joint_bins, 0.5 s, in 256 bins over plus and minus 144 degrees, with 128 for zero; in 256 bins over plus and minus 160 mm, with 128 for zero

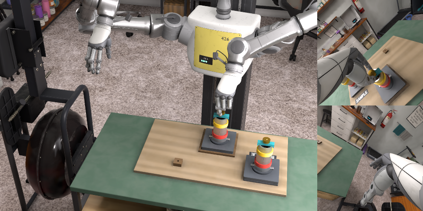R joints 75 75 -28 96 -102 99 -146, 594 -319 1121, 0 0 -100, 100 0 0, 104, tips 9 -10 133, 25 112 135, 7 113 135, -11 113 131. L joints 135 68 -123 130 78 -53 88, 594 171 1030, 0 2 -100, -100 2 0, 9, tips 16 -33 134, 16 -68 136, 7 -47 70, -11 -45 62. Torso joints 570. Base. Camera 1946 521 2029, -75 -33 -58, -40 92 -1

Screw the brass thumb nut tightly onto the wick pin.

128 128 128 128 128 128 128 255 128 128 128 128 128 128 128 128 128 128 128 128 111 134 150 117 162 132 56 0 128 128 128 128 128 128 128 128 128 128 127 127 128 128 128 128
